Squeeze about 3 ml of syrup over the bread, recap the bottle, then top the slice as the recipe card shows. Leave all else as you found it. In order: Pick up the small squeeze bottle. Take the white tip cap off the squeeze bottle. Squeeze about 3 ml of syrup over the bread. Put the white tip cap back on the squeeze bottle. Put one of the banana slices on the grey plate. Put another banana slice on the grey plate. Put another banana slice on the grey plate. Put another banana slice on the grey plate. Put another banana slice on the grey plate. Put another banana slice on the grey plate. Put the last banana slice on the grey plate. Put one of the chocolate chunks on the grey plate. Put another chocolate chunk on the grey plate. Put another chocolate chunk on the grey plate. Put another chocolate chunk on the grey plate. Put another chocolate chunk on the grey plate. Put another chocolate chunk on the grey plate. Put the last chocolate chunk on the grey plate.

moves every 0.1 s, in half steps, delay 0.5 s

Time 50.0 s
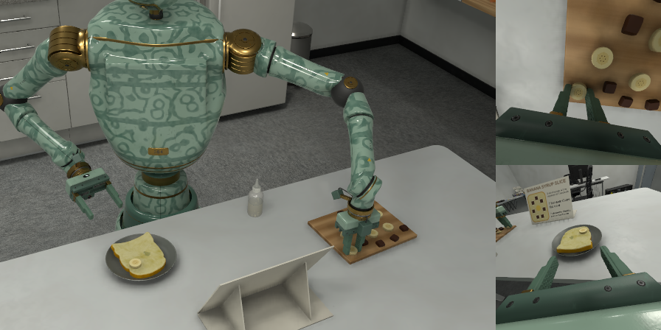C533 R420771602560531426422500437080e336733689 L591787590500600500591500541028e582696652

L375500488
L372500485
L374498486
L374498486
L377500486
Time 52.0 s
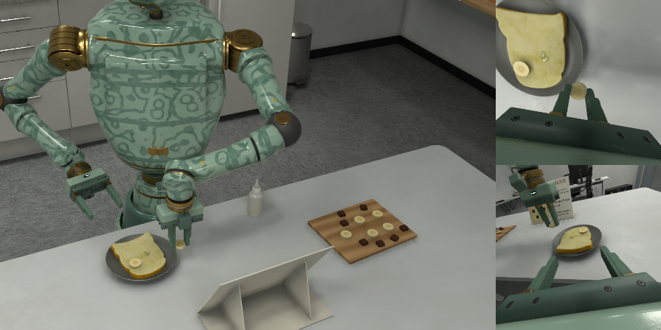C533 R420771602560531426422500437080e336733689 L470777575501600500591499541028e536702605

L477508497
hold
L501500499
hold
hold
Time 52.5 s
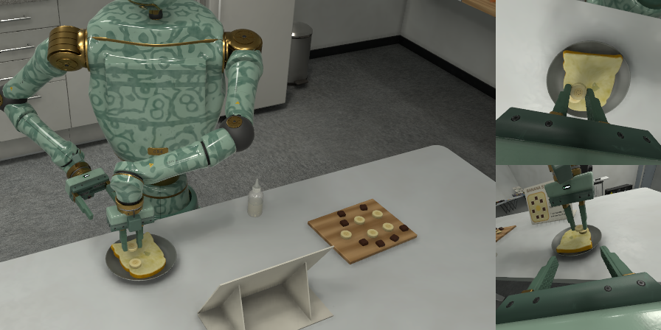C533 R420771602560531426422500437080e336733689 L441778572501600500591499541028e504705601

hold
L501510501
L501522501
L500526500
L500522500
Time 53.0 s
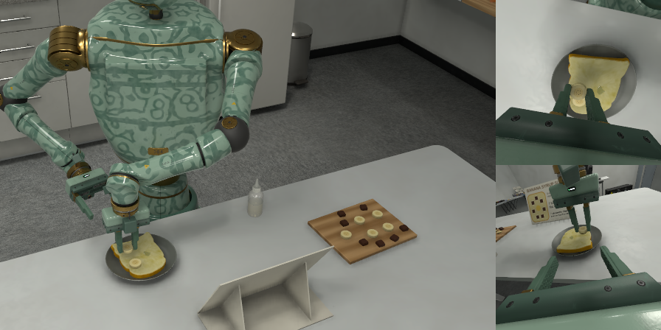C533 R420771602560531426422500437080e336733689 L440779572500600500591500541028e503705601

L500516500
L500510500500500500507
hold
hold
hold
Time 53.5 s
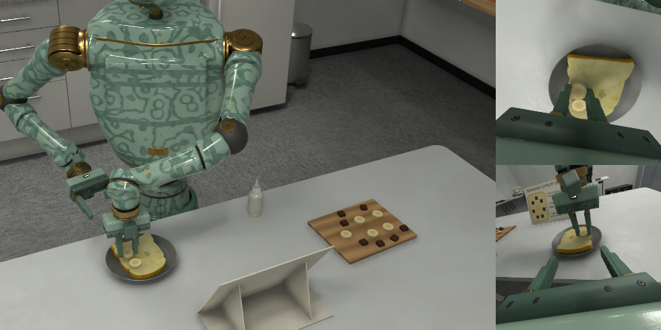C533 R420771602560531426422500437080e336733689 L440783572500600500591500541028e502707602

L501496501
L504480501500498500500
L513464504
L551466513500496500500
L591478521500492500506
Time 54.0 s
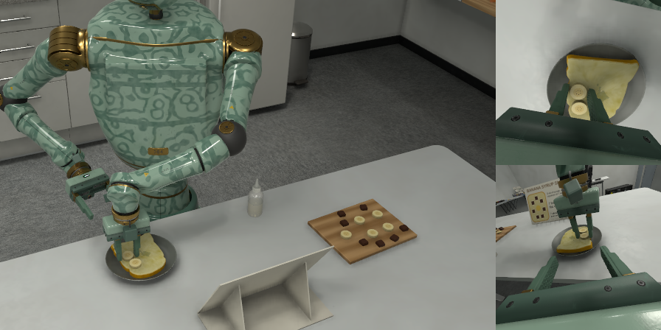C533 R420771602560531426422500437080e336733689 L440785572500600500591500541035e501709603

L616488524500490500500
L623496528503490500500
L623500531503492500500
L622500529501492499500
L623502528501490499500
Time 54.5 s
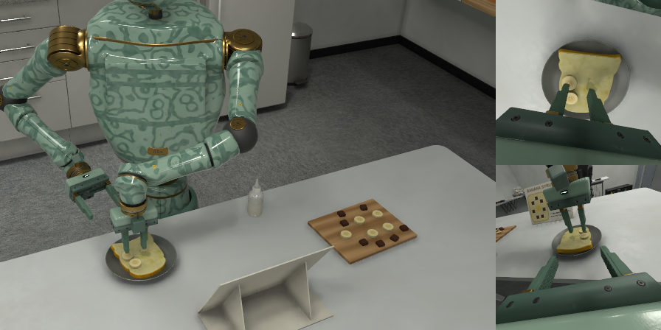C533 R420771602560531426423500437080e336733689 L448779574500600499590500543035e508705601

L623502528501490499500
L625502529501492499500
L623500528501492499500
L622500529500492500500
L622500529500492500500
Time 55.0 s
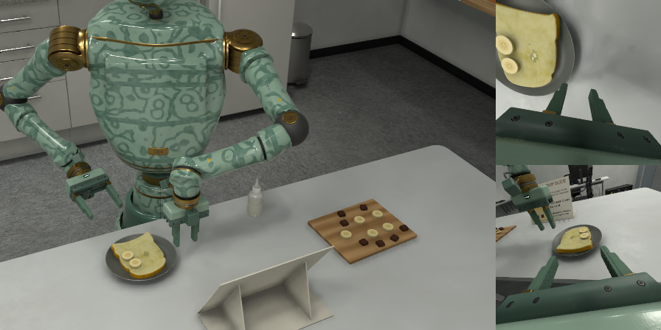C533 R420771602560531426423500437080e336733689 L484778582500600499586501552041e547701610

L621500528501490499500
L622500527501490499500
L622500527501492499500
L621500528499492499500
L622500529499490499500
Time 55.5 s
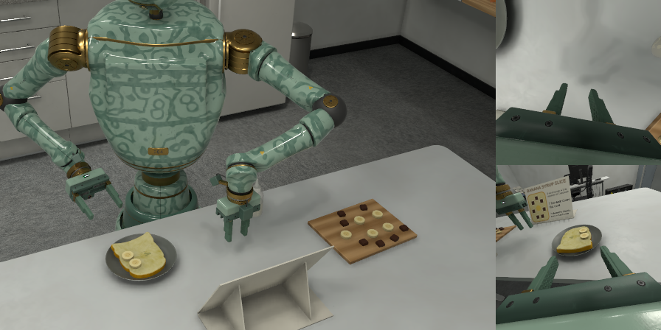C533 R420771602560531426423500437080e336733689 L514778589499600499582501558041e567698626

L621500528501490499500
L622500527501492499500
L621500525499492499500
L621502528499492499500
L612506528500492500500
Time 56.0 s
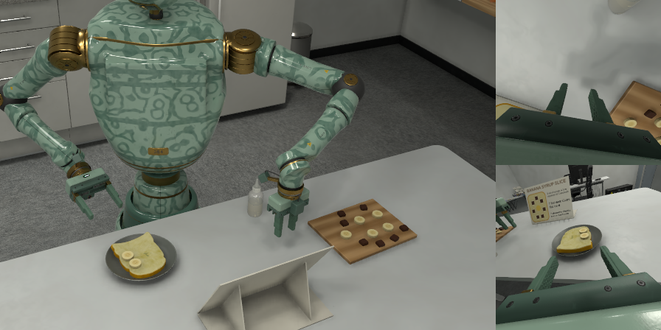C533 R420771602560531426423500437080e336733689 L547778597500600499576501564041e582693649

L581512517500492500500
L548516511
L521512504501498499500
hold
hold
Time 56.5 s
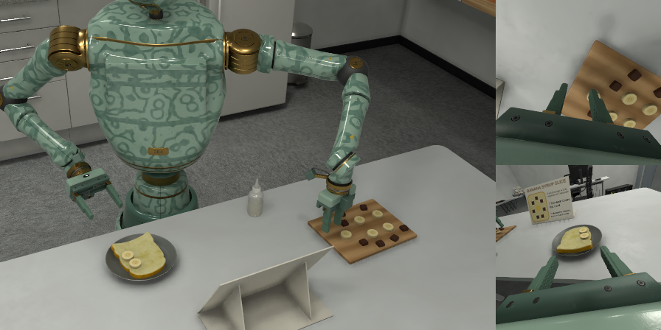C533 R420771602560531426423500437080e336733689 L580778605500600500571500570041e587688666

hold
L499510501
L497522503
L497526503
L499524501
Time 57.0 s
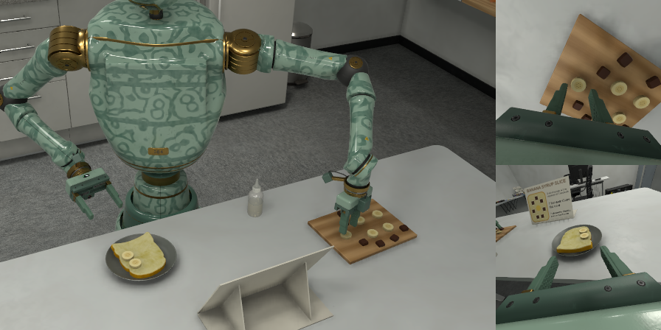C533 R420771602560531426422500437080e336733689 L590781607500600500569500573041e587688667

L500516500
L500508500499500499489
hold
hold
L500500500500500500497
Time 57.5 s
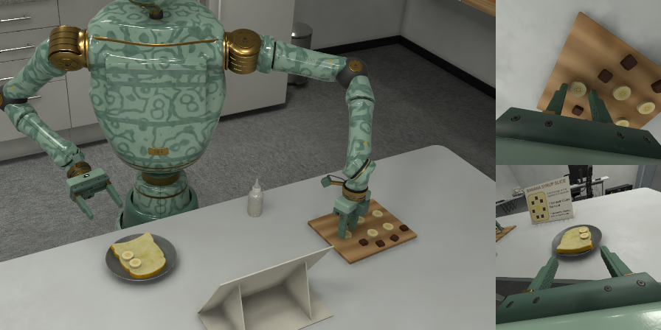C533 R420771602560531426422500437080e336733689 L589785607500600500569500573041e587689666

hold
hold
L500496500
L500480500
L493460499
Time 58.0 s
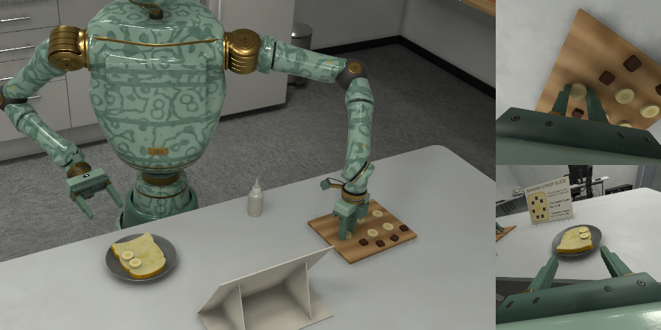C533 R420771602560531426422500437080e336733689 L589787607500600500569500573028e587690665

L460446489
L423448476
L398468467e497498469
L382488463501500501500
L378498462
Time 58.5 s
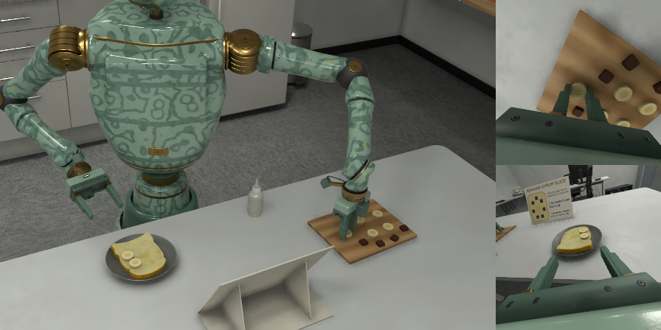C533 R420771602560531426422500437080e336733689 L589784607500600500569500573028e587690666

L376500464
L375498462
L376498461
L378500462e458516411
L378500462e449512409
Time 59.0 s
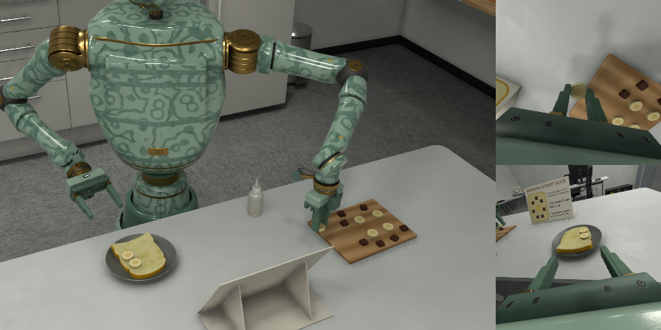C533 R420771602560531426422500437080e336734689 L565776599500600500569500573028e586688662

L379498463
L376498464
L378498462
L378498462
L378498462
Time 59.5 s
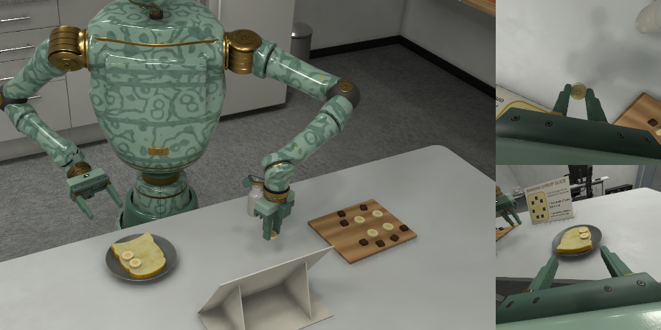C533 R420771602560531426422500437080e336734689 L531776588501600500569500573028e578694640

L379498463
L379498463
L379498463500500503500
L381500462
L388502463
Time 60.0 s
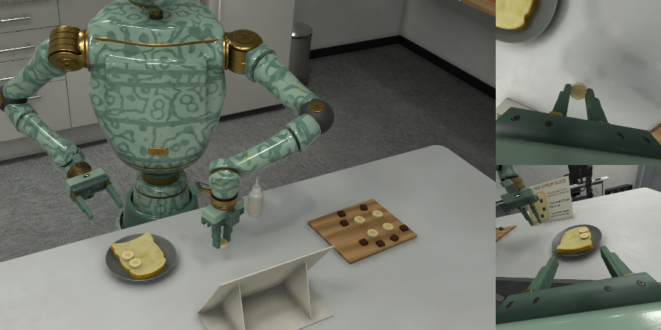C533 R420771602560531426422500437080e336734689 L498776578501600500569500573028e557698616

L416508474
L449512484
L477508492
hold
hold
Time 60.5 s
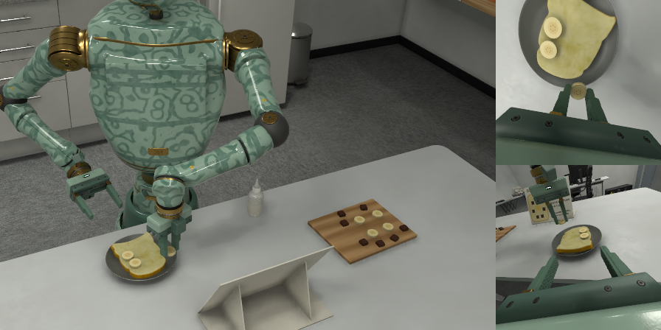C533 R420771602560531426422500437080e336734689 L465776567500600500569500573028e528701602

L503500500500500500500
hold
hold
hold
hold
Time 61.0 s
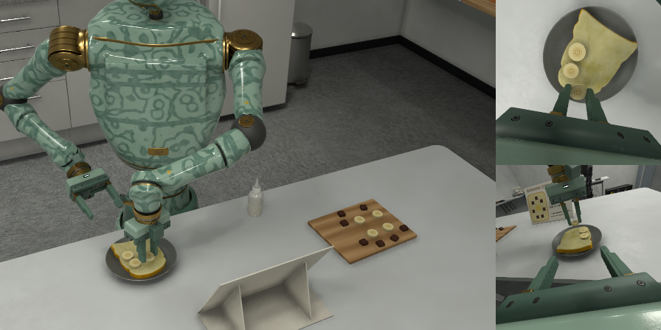C533 R420771602560531426422500437080e336734689 L455778564500600500569500573028e513703601

hold
hold
L503500500
hold
hold
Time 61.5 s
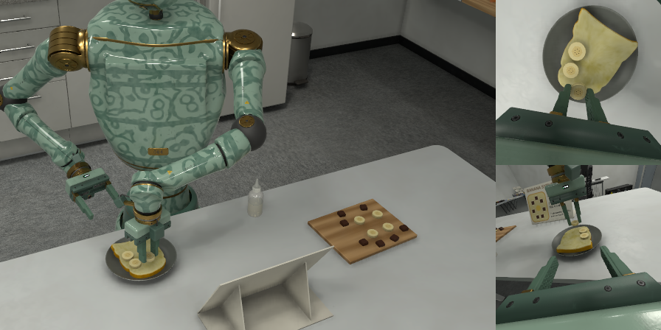C533 R420771602560531426422500437080e336734689 L455778564500600500569500573028e513703601

hold
L500510503
L499522504
L497526503
L499524501
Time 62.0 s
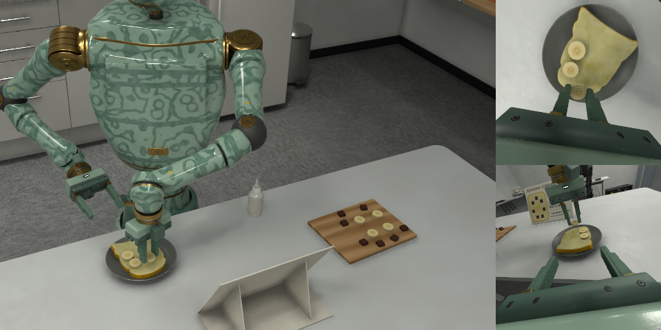C533 R420771602560531426422500437080e336734689 L455778564500600500569500573028e514703601

L500516500
L500510500500500500507
hold
L501496501
L506480503
